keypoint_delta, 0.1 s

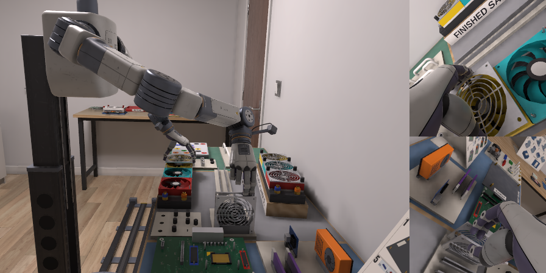R 138 357 859, 0 100 0, 4 0 -100, 15, tips 15 32 124, 24 62 125, 7 62 126, -10 40 66, -21 39 59. L -100 420 1330, -2 100 1, -100 -2 1, 96, tips 15 20 119, 21 -112 120, 4 -106 125, -13 -109 120, -28 -104 103. Base. Camera 1299, 1 22 97, 100 -3 0

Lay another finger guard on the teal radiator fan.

R500513500500500504500500495t500500500i500499500r500500500l500500500 L500499500500501500500501500t499495501i500504502m500504501r500503501l500500500 B500500500
